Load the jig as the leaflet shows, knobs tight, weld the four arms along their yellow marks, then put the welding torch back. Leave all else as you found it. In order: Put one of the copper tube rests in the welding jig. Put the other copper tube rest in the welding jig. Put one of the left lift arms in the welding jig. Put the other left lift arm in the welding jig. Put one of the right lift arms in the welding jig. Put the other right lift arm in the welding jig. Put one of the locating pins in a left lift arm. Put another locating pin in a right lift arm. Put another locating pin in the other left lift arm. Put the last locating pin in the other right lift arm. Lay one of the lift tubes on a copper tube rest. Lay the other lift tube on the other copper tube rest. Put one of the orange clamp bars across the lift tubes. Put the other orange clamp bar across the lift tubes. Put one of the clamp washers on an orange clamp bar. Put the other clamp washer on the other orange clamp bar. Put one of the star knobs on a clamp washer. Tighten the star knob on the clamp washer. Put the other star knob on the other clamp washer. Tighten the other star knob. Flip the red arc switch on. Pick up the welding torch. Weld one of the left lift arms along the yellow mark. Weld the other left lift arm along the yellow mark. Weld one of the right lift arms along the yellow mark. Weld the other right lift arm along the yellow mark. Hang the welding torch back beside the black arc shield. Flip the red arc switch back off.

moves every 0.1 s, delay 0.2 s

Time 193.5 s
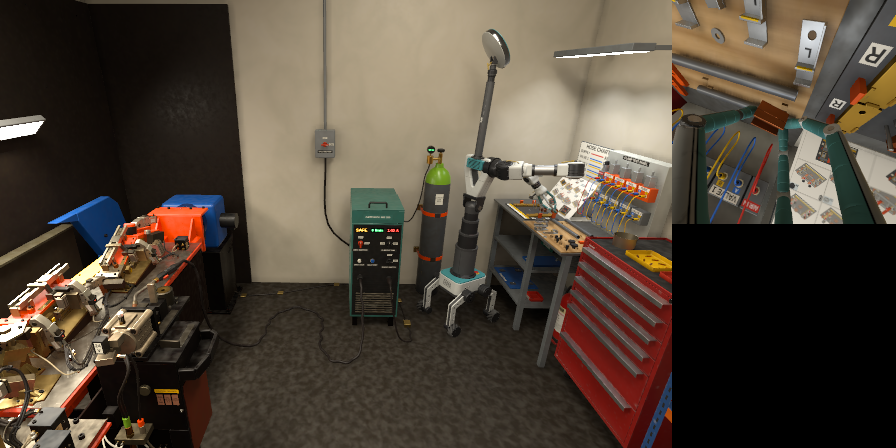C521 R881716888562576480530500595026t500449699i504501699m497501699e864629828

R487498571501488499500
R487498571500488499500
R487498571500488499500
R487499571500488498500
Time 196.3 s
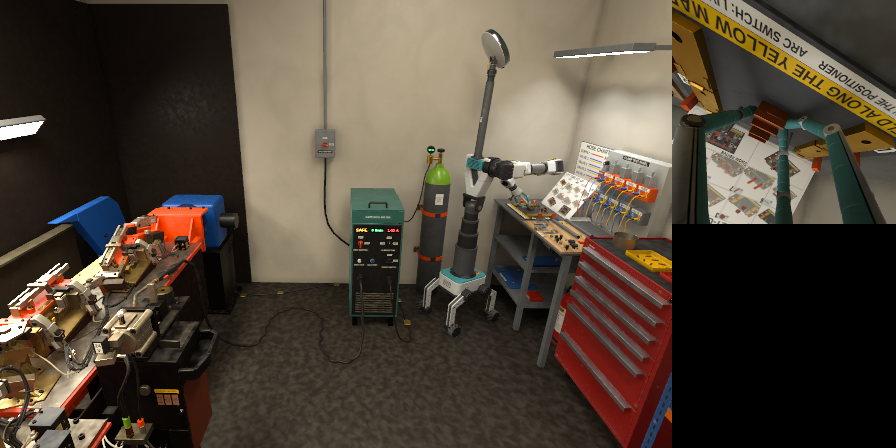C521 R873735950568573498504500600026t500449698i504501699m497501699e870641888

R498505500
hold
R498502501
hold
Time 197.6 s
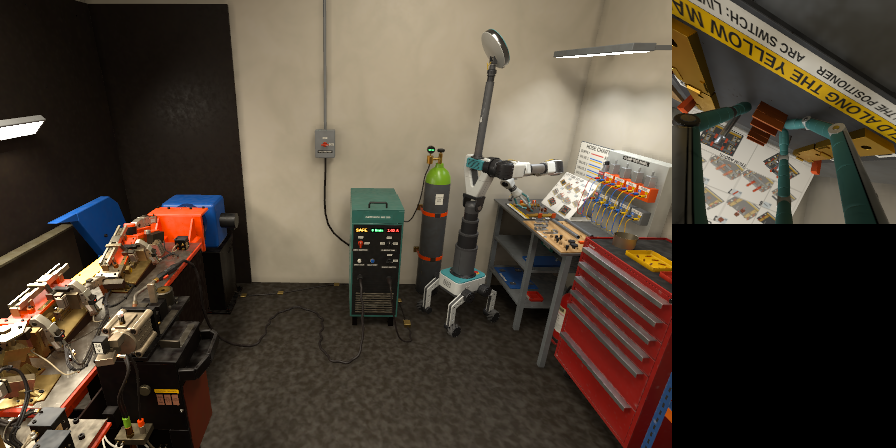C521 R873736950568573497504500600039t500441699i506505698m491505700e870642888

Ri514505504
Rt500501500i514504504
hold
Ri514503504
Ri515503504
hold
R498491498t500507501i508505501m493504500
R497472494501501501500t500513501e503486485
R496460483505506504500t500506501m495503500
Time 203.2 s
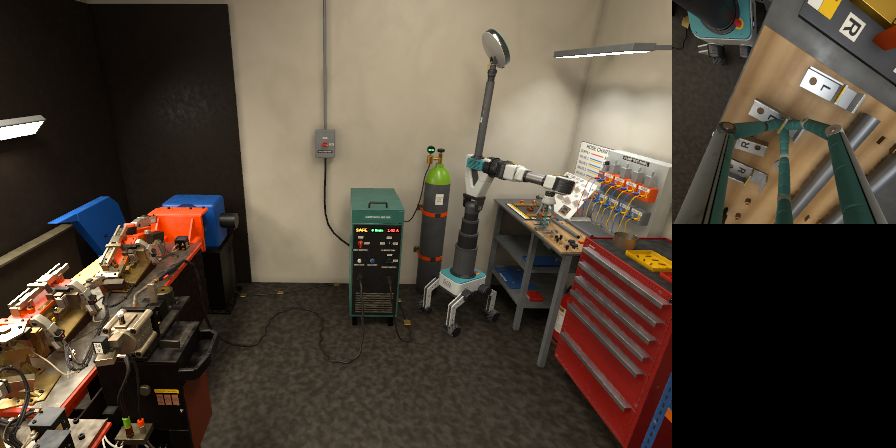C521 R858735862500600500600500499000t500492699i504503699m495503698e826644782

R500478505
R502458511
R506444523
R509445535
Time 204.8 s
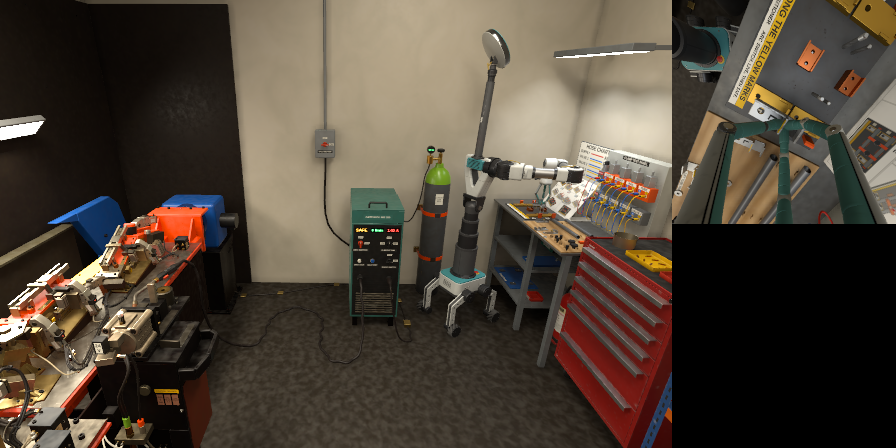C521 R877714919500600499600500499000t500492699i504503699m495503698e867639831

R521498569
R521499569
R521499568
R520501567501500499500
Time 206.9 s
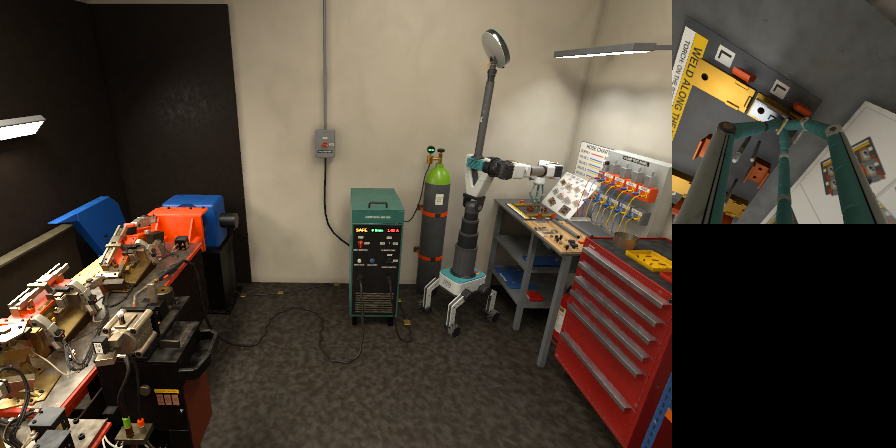C521 R896732973498600500600502500000t500491699i503503699m495503698e869649888

hold
R499500501t500512496i486491493m514491494
Rt500504499i495497498m505497498
Rt500499500i501500500m499500500
Rt500499500i501501500m499501500
Rt500499500i502501500m499501500
Rt500498500i502501500m499501500
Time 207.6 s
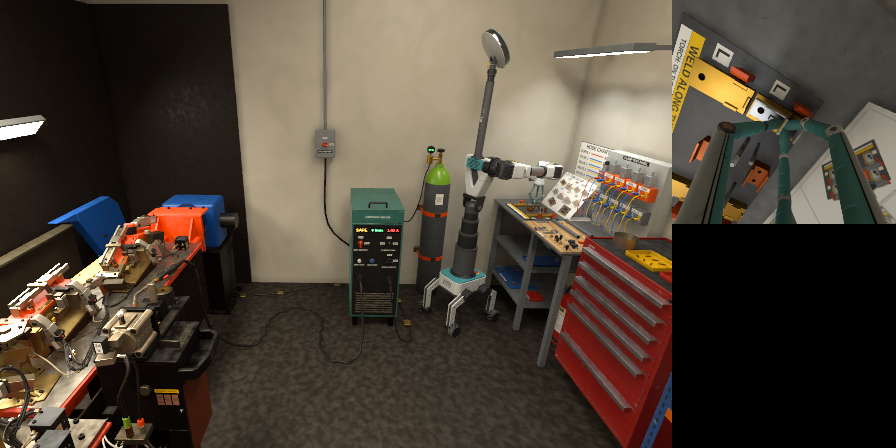C521 R896733973498600500600502500003t500490699i505504699m494504699e869649889

Rt500497500i503501500m497501500
hold
Rt500499500i504502500m497501500
Ri504501500m497501500
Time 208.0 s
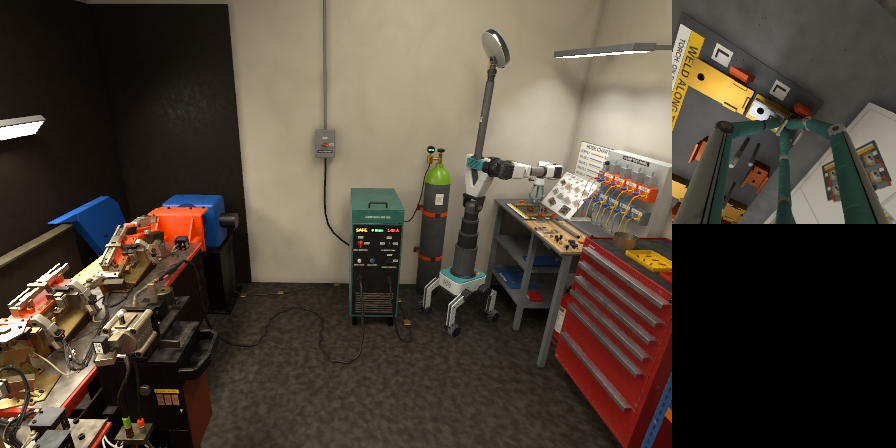C521 R896733973498600500600502500009t500487699i507506699m492505699e869649889

hold
hold
Rt500499500i501500500
hold
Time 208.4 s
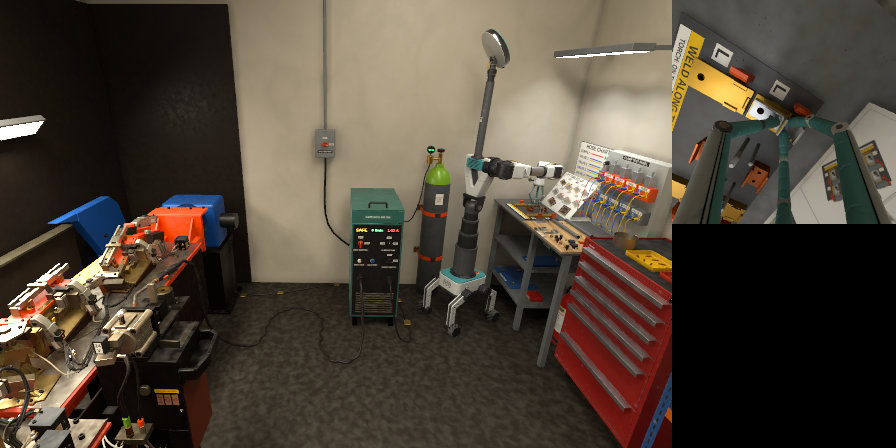C521 R896733973498600500600502500015t500485699i512507699m488507699e869649889

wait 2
R497477495t500496500i504502500m496503500
R495457487
R491447472500499500500
R486454456500499500500
R482470443
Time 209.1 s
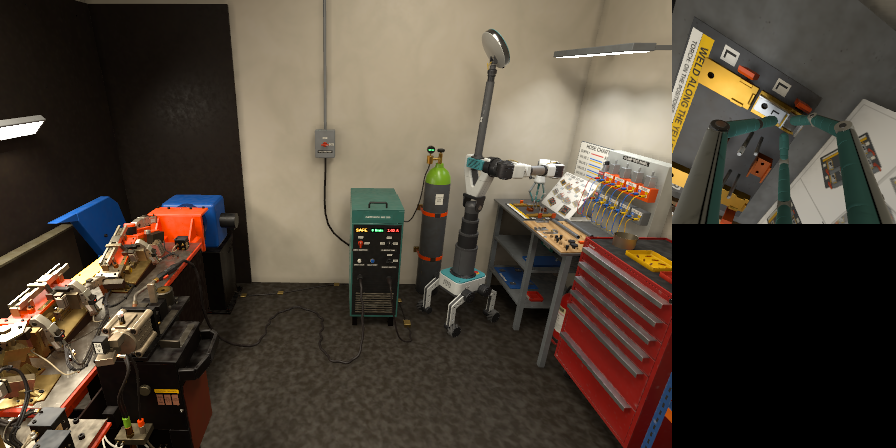C521 R895724970499600500600501501024t500482699i516509699m484509699e871644884

R480484434500499500500
R478494429
R478498427499499500500
R478498427499499500500e491497426
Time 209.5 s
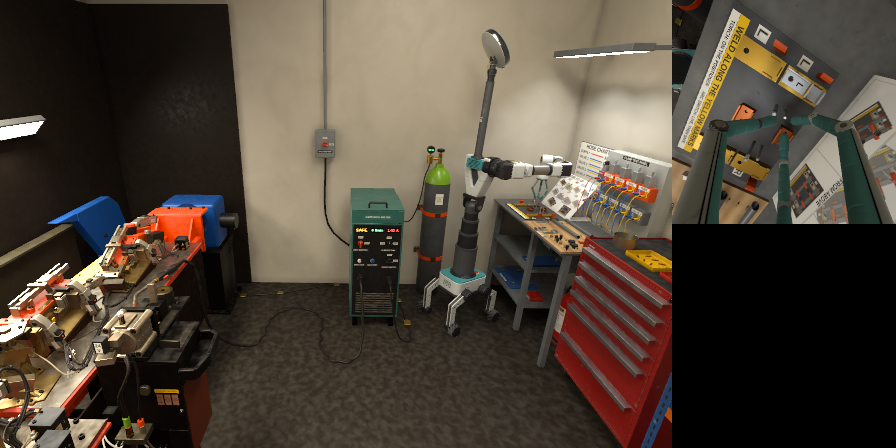C521 R889716950499600501600501502024t500482699i516509699m484509699e873641862

R478499427499498500500e487498429
R477499427e482498429
R477499428
R477499428499499501500
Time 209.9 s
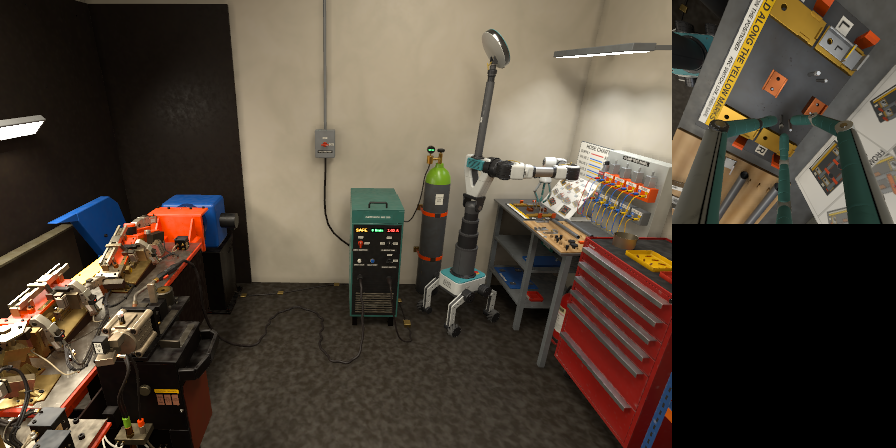C521 R883716927500600501600500503024t500482699i516509699m484509699e869640839

R477499428
R477500428499498500500
R478504429
R480517435
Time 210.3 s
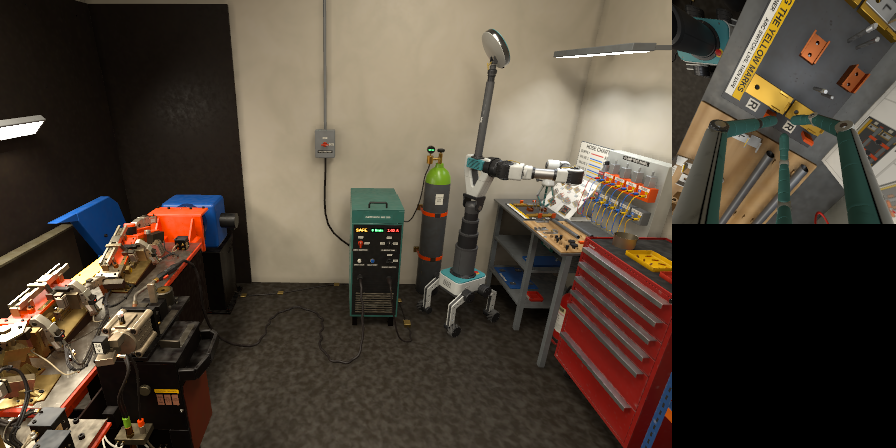C521 R876716904500600501600500505024t500482699i516509699m484510699e859640816

R482528444
R488526463
R493516481
hold
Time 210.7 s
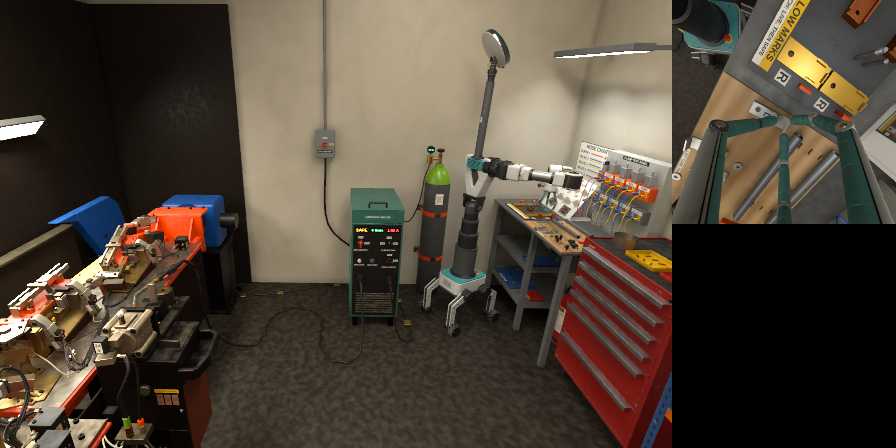C521 R871723885500600501600500505024t500482699i516509699m484510699e847643799

R498501500
hold
hold
R498512500
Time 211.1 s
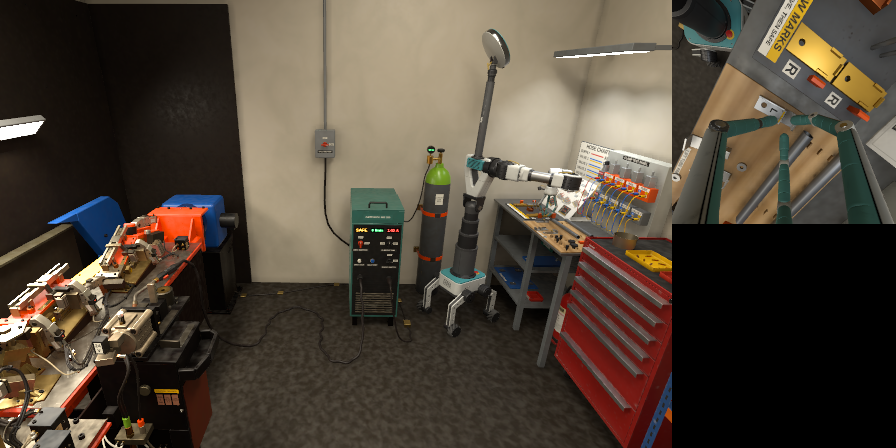C521 R870725883500600500600500506024t500482699i516509699m484510699e846643798

R498525500
R498531500
R499527501
R498517501
hold
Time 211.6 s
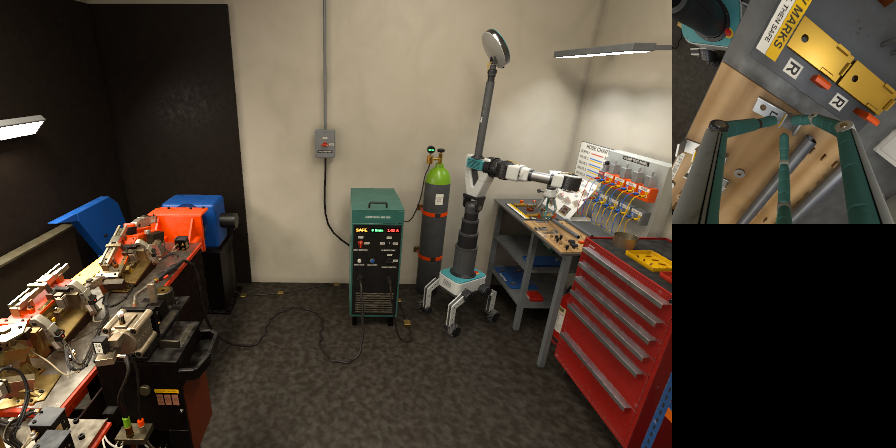C521 R870732883500600500600500506024t500482699i516509699m484510699e846645799

hold
hold
hold
Rt500502500i498499500m501499500
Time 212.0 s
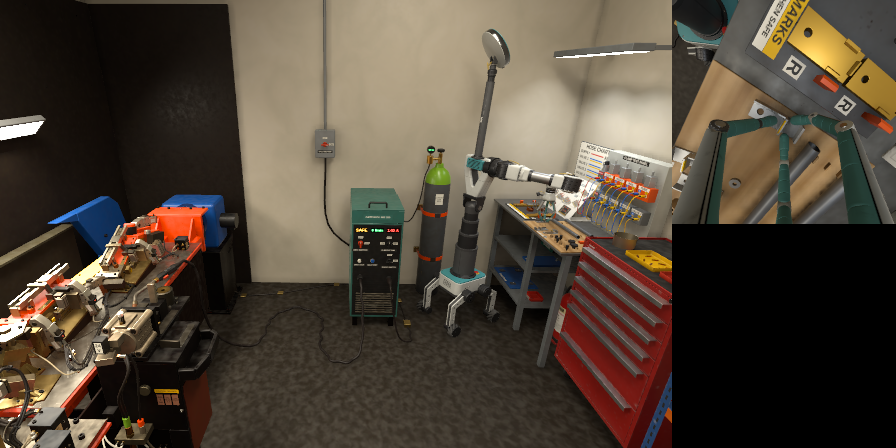C521 R870735883500600500600500506024t500482699i516509699m484510699e846646799

Rt500504500i496498500m503498500
Rt500504500
Rt500504500i496498500m503498500
Rt500504500i496498500m503498500
Rt500504500i496498500m503498500
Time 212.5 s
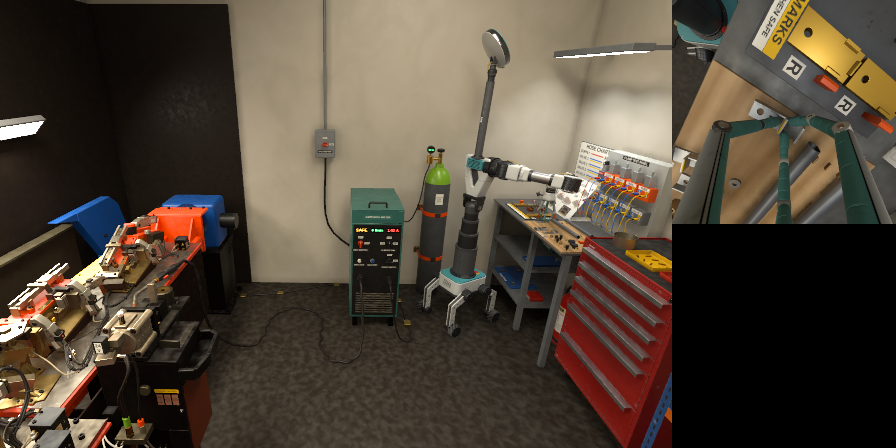C521 R870735883500600500600500506015t500486699i512507699m487507699e846646799

Rt500504500i496498500m503498500
Rt500504500i496498500m503498500
Rt500499500i496497500m503498500
Ri496497500m503498500
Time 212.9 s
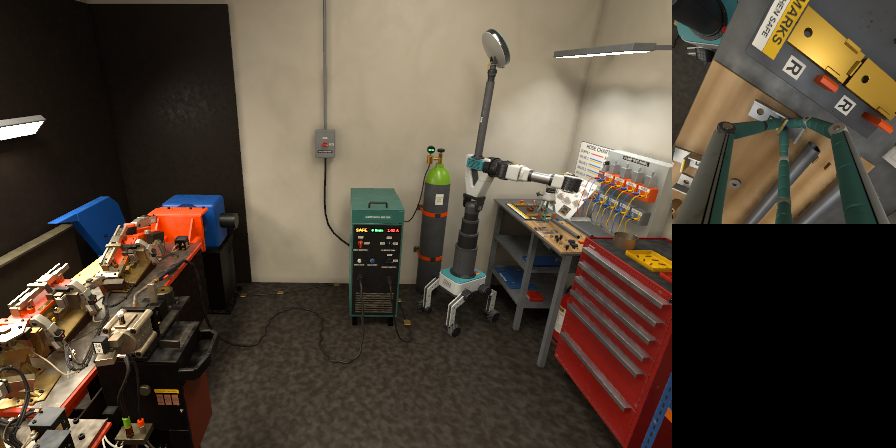C521 R870735883500600500600500506006t500490700i507505700m491505699e846646799

R499499500i496496500m499500500
Rt500508498i494495497m506496498
Rt500515495i487492493m514492494
Rt500519493i482488490m519489491
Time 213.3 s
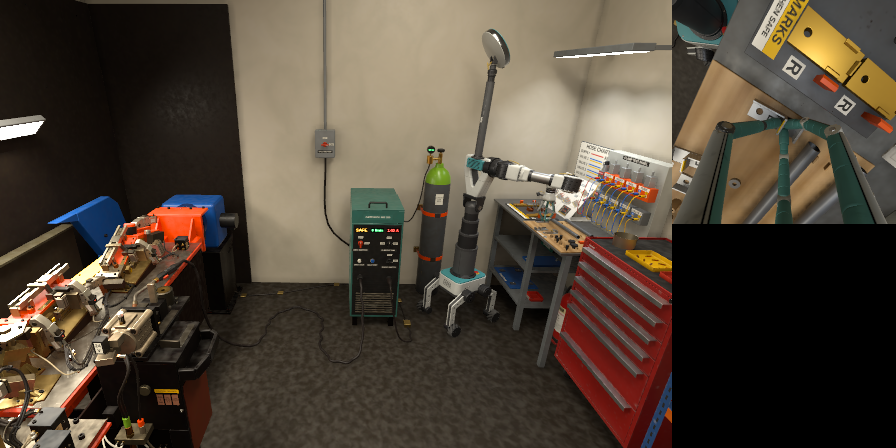C521 R870735883500600500600500506003t500489699i504503700m493504699e846646799

Rt500516494i482488490
Rt500516494i482487490m518489491
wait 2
R499478505
R499459511e503488502
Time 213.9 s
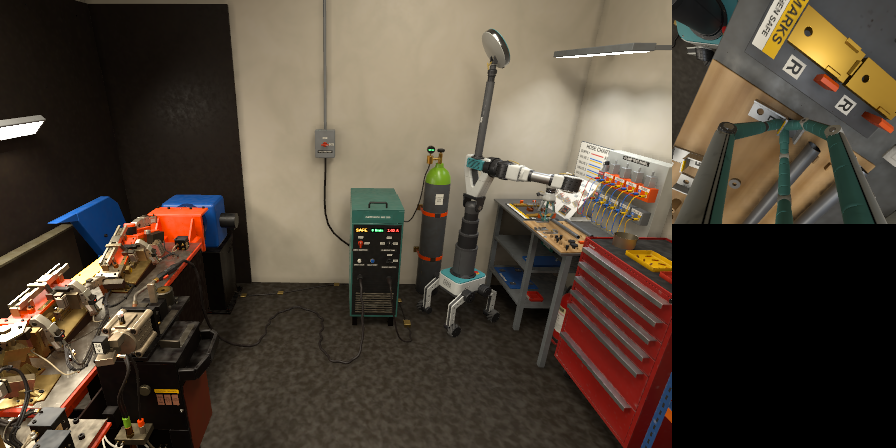C521 R870736883500600500600500506000t500492699i503503699m495504698e846646799

R499445523
R498445535500501500500
R498456547
R499468556499502500500
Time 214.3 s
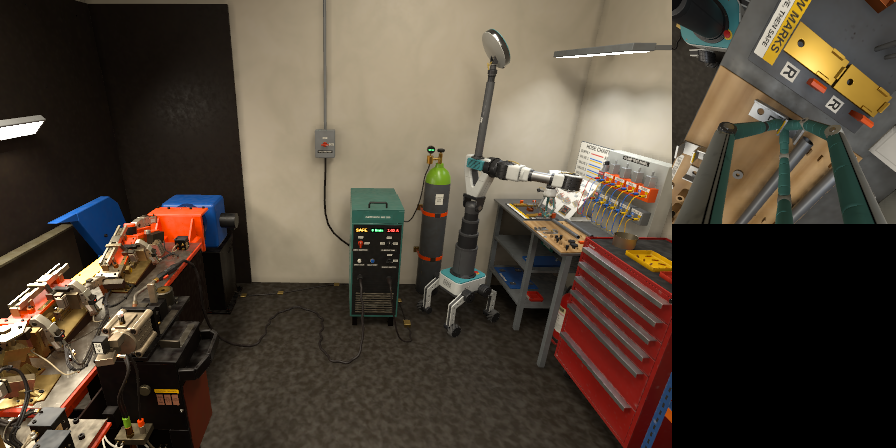C521 R870724887500600500600500506000t500492699i503503699m495504698e849642802

R499482562
R499490566500502500500
R499496569e530496560
R499498570e527497564
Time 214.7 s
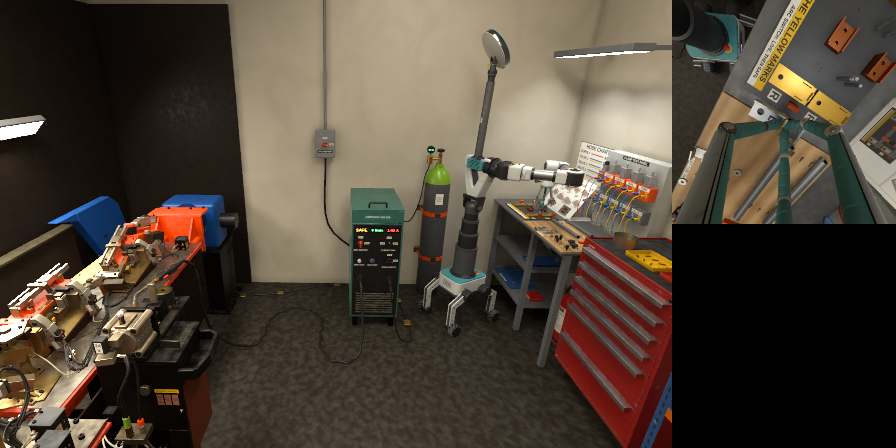C521 R870715904500600500600500504000t500492699i503503699m495504698e861640819

R498498570500501500500e523497564
R498498570500502500500e519499565
R498498570e515500566
R498499570501502499500e511501565
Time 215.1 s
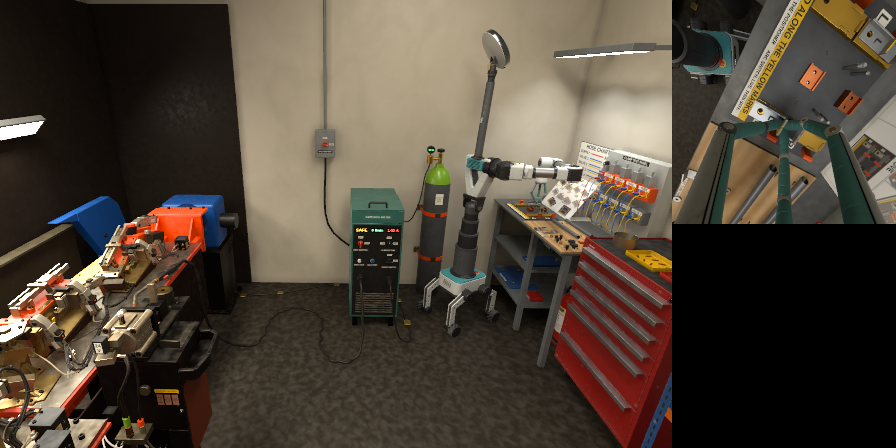C521 R870714926500600499600500502000t500492699i503503699m495504698e869639841

R499499570e507502565
R499500569501502499500e503503563
R498509565e500507560
R498519560e497511556
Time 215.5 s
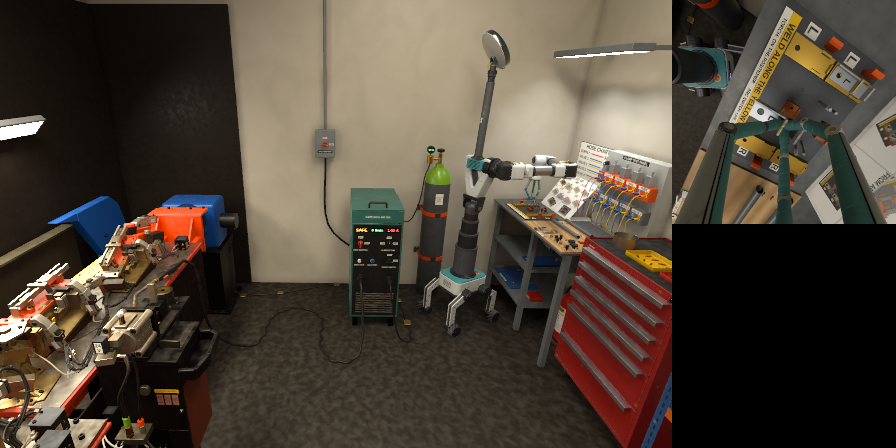C521 R871714948500600499600500500000t500492699i503503699m495504698e873639863

R499533553501501500500e495518550
R499540546
R499533531i483486490
R498519517
